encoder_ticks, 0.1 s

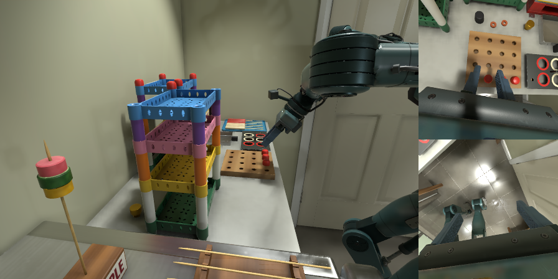R joints 111 72 -96 126 -76 98 -126, 347 -288 234, 0 0 -100, 0 -100 0, 110. L joints 92 25 -105 109 -129 81 102, 506 77 113, 57 10 -82, 17 -98 0, 31. Torso joints 341. Base. Camera 348 751 379, 45 -82 -36, -88 -48 -2
3315,2866,957,3476,1181,3161,618,110,3090,2333,851,3289,581,2968,3205,31,341,0,0,2048

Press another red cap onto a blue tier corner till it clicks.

3315,2866,957,3477,1181,3161,618,110,3050,2304,830,3286,537,2971,3248,31,341,0,0,2048
